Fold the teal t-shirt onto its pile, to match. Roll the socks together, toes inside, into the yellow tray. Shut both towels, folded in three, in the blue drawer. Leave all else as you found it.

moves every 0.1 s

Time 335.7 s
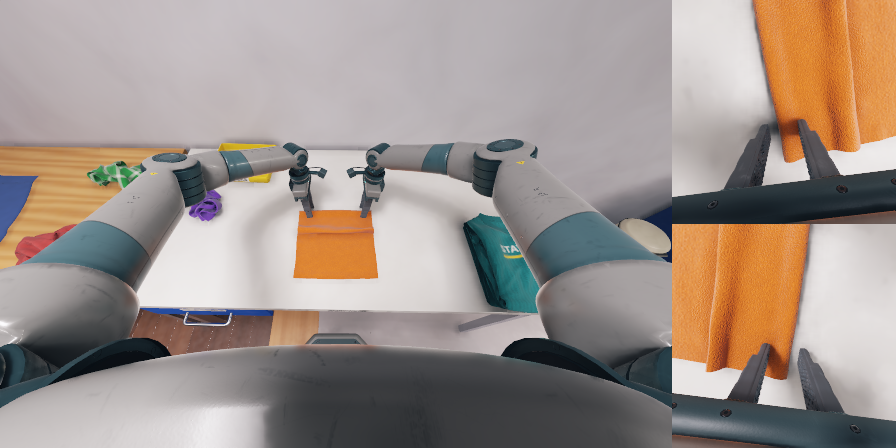C557 R524686386489599490499510599040e582579336 L470686385510599489498490401039e411585333 E500557

L500500499
hold
R500499499
hold
R500500499
R500501499 L500501498
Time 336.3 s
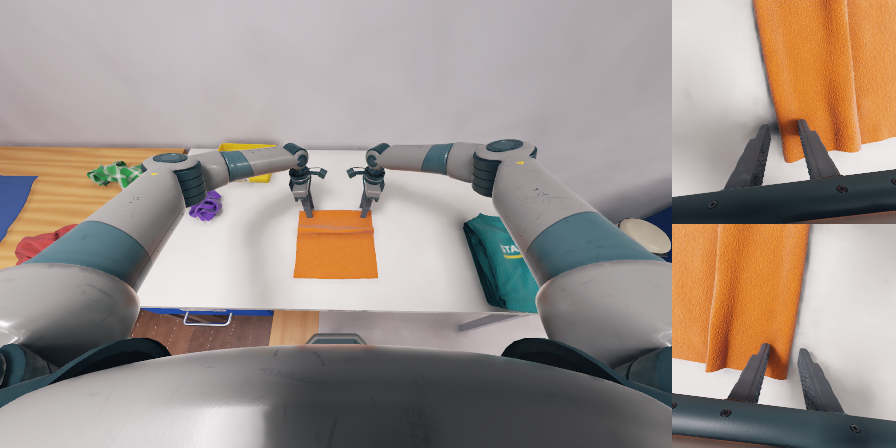C557 R524686386489599490499510599040e582579336 L470686385510599490498490401039e411585333 E500557

R500502499 L500502499
R500502499 L500504499
R500502499 L500504499
L500504499
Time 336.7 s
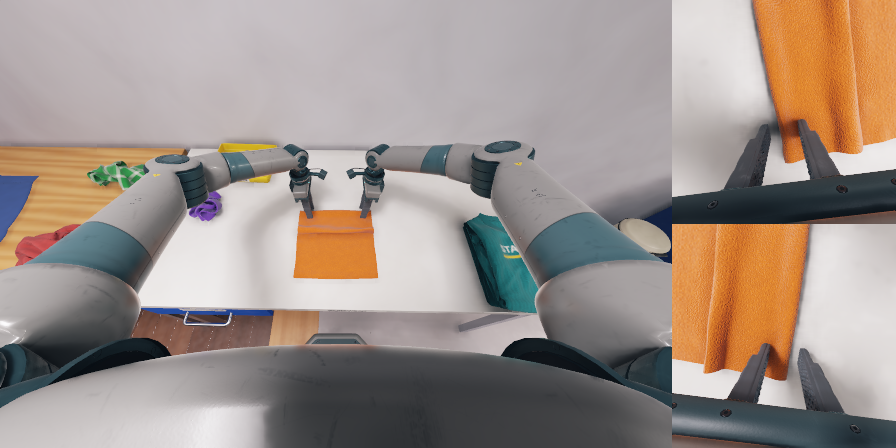C557 R524687386489599490499510599040e581580336 L470687385510599490498490401039e412586333 E500557

R500501498 L500504499
hold
R500502498500500500495 L500503498500500500496
L500502497
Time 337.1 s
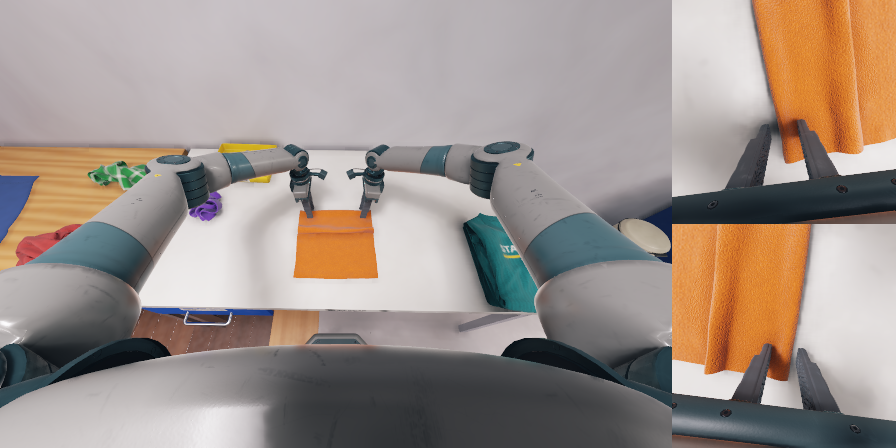C557 R524687386489599490499510599035e581580337 L470688386510599490498490401035e412586333 E500557

R500501498500500500496 L500502496500500500493
R500501497 L499502496
R500501496501500500493 L499503496501500500495
R500502495 L499502495
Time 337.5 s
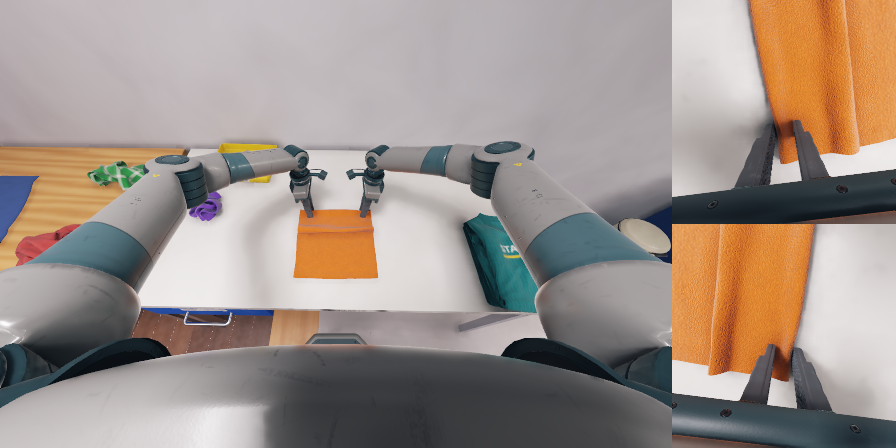C557 R523687385489599490499510600025e581580337 L470687385510599490498490401026e412586333 E500557

R500502495500500500495 L499503495500500500493
L499502495
R500502495500500500495 L500503495500500500496
R500501495
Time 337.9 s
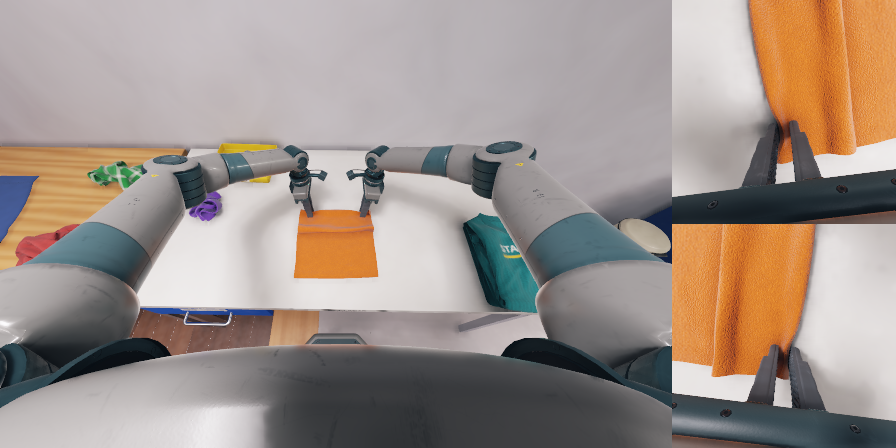C557 R523687385489599490500510600016e582580337 L470687384510599490498490401017e411586333 E500557

R501502495500500500494 L499503495500500500493
R501502495 L499502495
R501502495500500500495 L499503494500500500495
R501502494500500500495 L499503494500500500495
